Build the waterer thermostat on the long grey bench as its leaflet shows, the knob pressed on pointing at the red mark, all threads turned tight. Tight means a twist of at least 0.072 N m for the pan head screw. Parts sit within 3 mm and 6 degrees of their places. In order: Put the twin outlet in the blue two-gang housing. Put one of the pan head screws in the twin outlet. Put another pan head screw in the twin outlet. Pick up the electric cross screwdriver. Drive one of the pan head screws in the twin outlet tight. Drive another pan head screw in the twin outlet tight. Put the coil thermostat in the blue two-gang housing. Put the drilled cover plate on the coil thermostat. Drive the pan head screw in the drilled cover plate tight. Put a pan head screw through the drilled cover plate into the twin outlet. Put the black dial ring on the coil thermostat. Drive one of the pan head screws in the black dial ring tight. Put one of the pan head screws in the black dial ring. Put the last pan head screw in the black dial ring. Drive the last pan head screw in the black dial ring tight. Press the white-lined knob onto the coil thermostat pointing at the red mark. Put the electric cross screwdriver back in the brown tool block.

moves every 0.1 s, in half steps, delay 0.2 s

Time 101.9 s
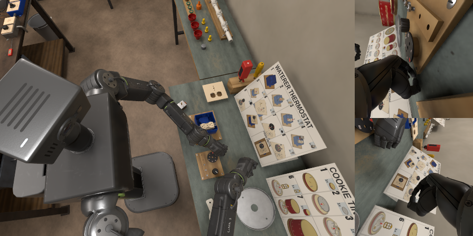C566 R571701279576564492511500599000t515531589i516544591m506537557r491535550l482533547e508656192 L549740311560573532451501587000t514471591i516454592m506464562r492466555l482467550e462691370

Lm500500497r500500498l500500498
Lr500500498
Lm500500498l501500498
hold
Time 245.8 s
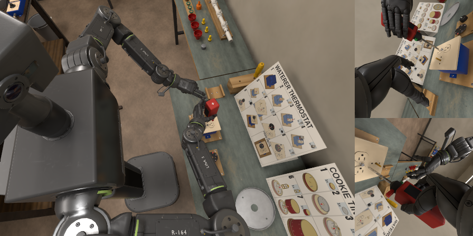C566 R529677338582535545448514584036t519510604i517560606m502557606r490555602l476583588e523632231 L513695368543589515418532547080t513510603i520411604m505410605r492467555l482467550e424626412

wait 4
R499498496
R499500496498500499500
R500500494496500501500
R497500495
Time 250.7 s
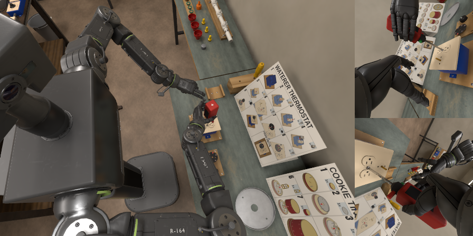C566 R529682337582536545447516584036t516510604i516559606m502557606r490556602l476583588e522634232 L513695368543589515418532547080t513510603i520411604m505410605r492467555l482467550e424626412

hold
hold
hold
R500504494496500501500i501490498
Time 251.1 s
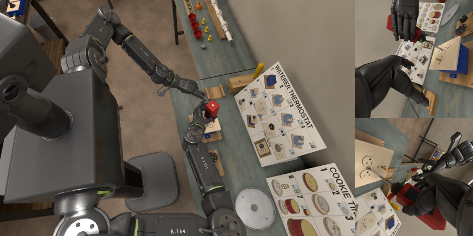C566 R529683337581536546446516583037t514509604i516559606m502557605r490556601l476583588e522634231 L513695368543589515418532547080t513510603i520411604m505410605r492467555l482467550e424626412

R498500493496494501500
R498496493498490499500
R498492493498488499500
R498488493498486499500
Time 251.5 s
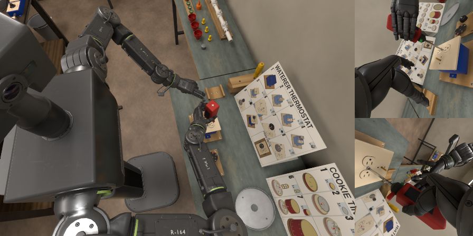C566 R529682337579537549443516580037t515509604i516559606m502557605r490556601l476583588e522633230 L513695368543589515418532547080t513510603i520411604m505410605r492467555l482467550e424626412

R498484493498486499500
hold
hold
hold
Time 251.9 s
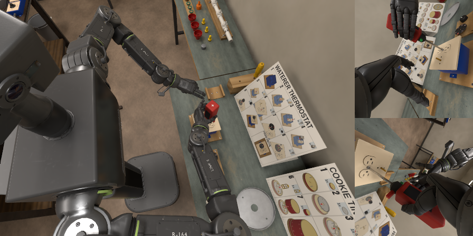C566 R529682337574537556436516575036t518510604i517560606m503558606r490556602l476583588e523630229 L513695368543589515418532547080t513510603i520411604m505410605r492467555l482467550e424626412

hold
hold
R497490497500494500500
R497490495500488500500
R497490495500484500500
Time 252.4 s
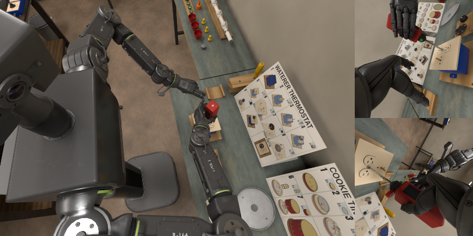C566 R529681337574537556435517574036t519511604i518560606m503558606r490556602l476583588e524629228 L513695368543589515418532547080t513510603i520411604m505410605r492467555l482467550e424625412

R496490494500484500500
R495490496503484499500
R496498494500484500500
R499500496500488500500
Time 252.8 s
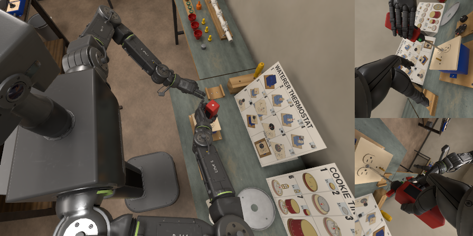C566 R529680337570537561430517570036t520511604i517561606m503558606r490556602l476583588e524627227 L513695368543589515418532547080t513510603i520411604m505410605r492467555l482467550e424625412

hold
hold
hold
hold
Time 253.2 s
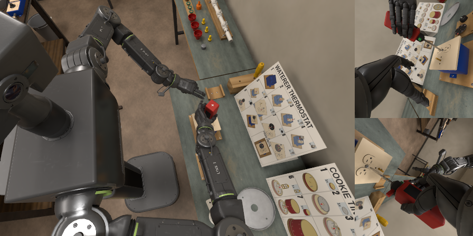C566 R529680337565537567425517564036t520511604i517561606m502558606r490556602l476583588e524626227 L513695368543589515418532547080t513510603i520411604m505410605r492467555l482467550e424626412

hold
hold
R499492497
R499484497
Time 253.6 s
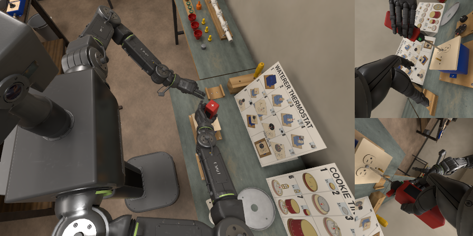C566 R529680337564537567424517563036t520511604i517561606m502558606r490556602l476583588e524626227 L513695368543589515418532547080t513510603i520411604m505410605r492467555l482467550e424626412

R497474497
R499468491
R507466473502500501500
R514470450504500501500
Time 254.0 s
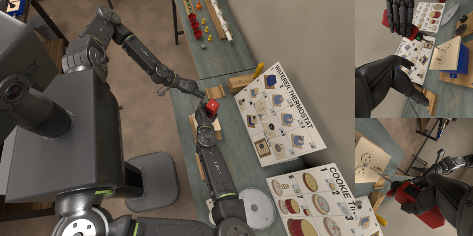C566 R529678337564537567424517563036t520511604i517561606m502558606r490556602l476583588e525625227 L513695368543589515418532547080t513510603i520411604m505410605r492467555l482467550e424626412

R524476417506500502500
R533482391508502501500
R538486374508502501500
R540488368510502501500
